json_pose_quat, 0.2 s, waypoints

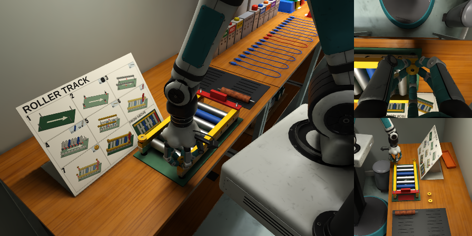R 354 151 79, 0 0 -100, 66 75 0, 22, tips 0 -21 145, 19 -5 146, 11 14 146, -11 15 146, -19 -5 147. Base. Camera -41 501 662, 60 -50 -63, -65 -76 -1
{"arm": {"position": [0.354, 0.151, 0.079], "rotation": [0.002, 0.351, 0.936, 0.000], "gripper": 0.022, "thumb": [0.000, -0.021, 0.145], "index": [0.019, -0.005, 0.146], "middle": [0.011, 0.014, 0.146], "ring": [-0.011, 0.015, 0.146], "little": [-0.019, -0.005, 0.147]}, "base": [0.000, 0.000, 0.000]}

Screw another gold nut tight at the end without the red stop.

{"arm": {"position": [0.351, 0.149, 0.080], "rotation": [0.000, 0.560, 0.829, 0.000], "gripper": 0.007, "thumb": [0.000, -0.013, 0.142], "index": [0.005, -0.002, 0.138], "middle": [0.002, 0.004, 0.139], "ring": [-0.002, 0.002, 0.137], "little": [-0.003, -0.002, 0.138]}}
